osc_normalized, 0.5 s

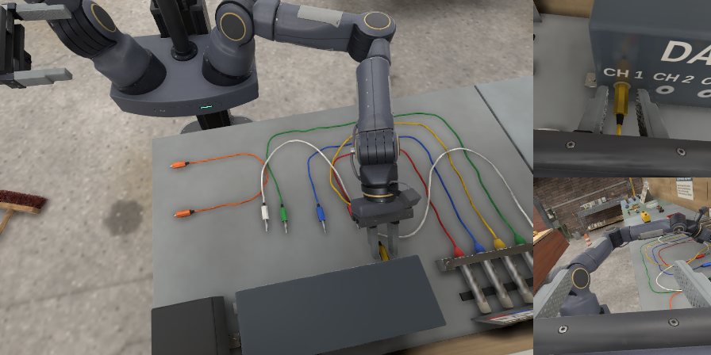R 318 -101 1195, -7 100 -7, 97 5 -22, 110. L 680 455 915, 81 6 -59, 8 -100 1, 30. Camera 737 206 1495, -40 3 -91, 11 99 -2

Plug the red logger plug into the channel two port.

[0.001, 0.000, 0.000, 0.000, 0.000, 0.000, -1.00, -0.437, -0.112, 0.148, 0.007, -0.003, 0.077, 0.46]
